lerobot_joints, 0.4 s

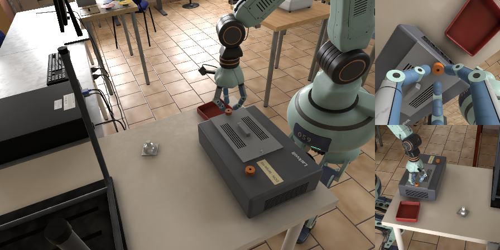R joints 35 0 122 10 48 146, 292 -199 147, 1 0 -100, -99 12 -1, 30, tips 0 -23 146, 20 11 146, -20 11 147. Torso joints 137. Base. Camera 825 254 664, -46 -60 -65, -74 67 -9
{"j1.pos": 34.9, "j2.pos": 0.1, "j3.pos": 122.5, "j4.pos": 9.6, "j5.pos": 47.9, "j6.pos": 145.9, "grip.pos": 21, "thumb_x.pos": 0.0, "thumb_y.pos": -23.1, "thumb_z.pos": 146.3, "index_x.pos": 20.0, "index_y.pos": 11.1, "index_z.pos": 146.2, "middle_x.pos": -19.7, "middle_y.pos": 11.3, "middle_z.pos": 146.6, "t1.pos": 137.5, "forward.pos": 0.0, "left.pos": 0.0, "turn_left.pos": 0.0}

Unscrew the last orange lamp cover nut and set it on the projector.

{"j1.pos": 34.5, "j2.pos": 1.0, "j3.pos": 123.1, "j4.pos": 9.2, "j5.pos": 46.5, "j6.pos": 146.5, "grip.pos": 20, "thumb_x.pos": 0.0, "thumb_y.pos": -21.1, "thumb_z.pos": 146.3, "index_x.pos": 18.1, "index_y.pos": 10.2, "index_z.pos": 146.2, "middle_x.pos": -17.8, "middle_y.pos": 10.3, "middle_z.pos": 146.6, "t1.pos": 137.5, "forward.pos": 0.0, "left.pos": 0.0, "turn_left.pos": 0.0}
